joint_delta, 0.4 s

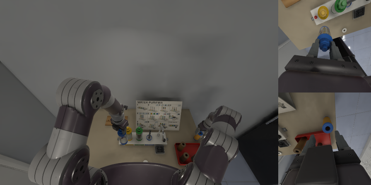R joints 41 75 9 64 0 33 -41, 431 -509 150, -1 1 -100, 0 -100 -1, 67. L joints -14 10 31 115 1 23 162, 351 115 350, -1 0 -100, -51 -86 1, 36. Torso joints 985. Base. Camera 26 -3 1014, 71 1 -70, 1 -100 0

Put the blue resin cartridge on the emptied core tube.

R502533480452499528500500 L500500500500500501501464 B500500500
